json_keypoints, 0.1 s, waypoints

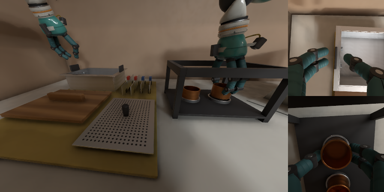R 440 -331 67, -5 -16 -99, -97 25 1, 48, tips 0 -33 145, 12 32 146, -12 32 146. L 747 233 154, 41 -12 -91, -30 -96 0, 28, tips 0 23 145, 12 -22 146, -12 -22 146. Base. Camera 190 -17 176, 89 -17 -43, -19 -98 0
{"right": {"points": [446.9, -311.7, 185.1, 473.0, -339.0, 66.3, 407.6, -322.3, 67.3], "thumb": [0.0, -32.9, 145.1], "index": [11.5, 31.9, 146.2], "middle": [-11.5, 31.7, 146.3]}, "left": {"points": [698.0, 247.8, 263.0, 739.8, 210.4, 154.3, 753.9, 256.1, 154.5], "thumb": [0.0, 23.1, 145.4], "index": [11.5, -21.9, 146.3], "middle": [-11.5, -21.9, 146.3]}, "base": [0.0, 0.0, 0.000]}

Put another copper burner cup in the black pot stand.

{"right": {"points": [446.8, -311.7, 175.1, 466.4, -337.3, 56.4, 414.2, -324.0, 57.2], "thumb": [0.0, -16.7, 141.4], "index": [11.5, 19.5, 143.6], "middle": [-11.5, 18.8, 143.6]}, "left": {"points": [698.0, 247.7, 263.0, 739.4, 210.2, 154.1, 753.5, 256.5, 154.3], "thumb": [0.0, 23.5, 145.7], "index": [11.5, -22.2, 146.4], "middle": [-11.5, -22.2, 146.4]}}
